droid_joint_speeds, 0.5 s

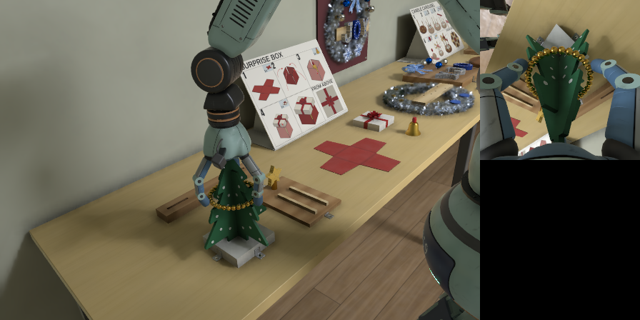R joints 7 25 112 2 35 18, 438 -56 913, 1 0 -100, 89 -45 0, 102, tips 0 -61 147, 51 29 147, -50 29 147. Torso joints 282. Base. Camera 273 562 1309, 20 -87 -46, -98 -18 -10

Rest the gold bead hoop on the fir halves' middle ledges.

[0.00, 0.00, 0.00, 0.00, 0.00, 0.00, 0.23, 0.000, -0.028, 0.000, 0.036, 0.022, 0.000, -0.035, 0.019, 0.001, 0.000, 0.000, 0.000, 0.000]
